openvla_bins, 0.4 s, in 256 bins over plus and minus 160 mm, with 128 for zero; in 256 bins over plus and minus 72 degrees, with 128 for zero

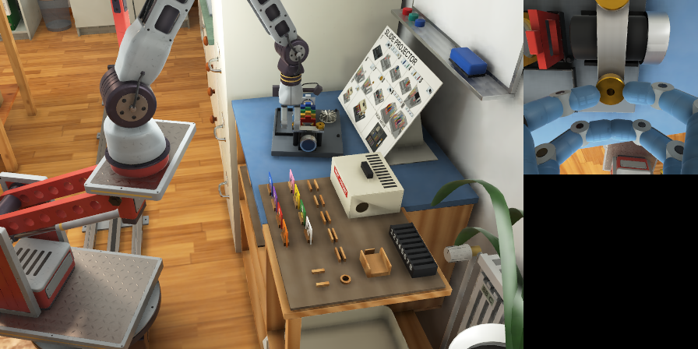R 86 -148 1561, 2 79 62, -3 62 -79, 18, tips 16 -16 131, 18 18 131, -18 5 130, -18 -5 129. Base. Camera 924, -1 -79 -61

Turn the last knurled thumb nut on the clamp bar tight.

128 128 130 128 133 132 7 128 128 128 128 128 128 128 128 128 128 128 128 128 128 128
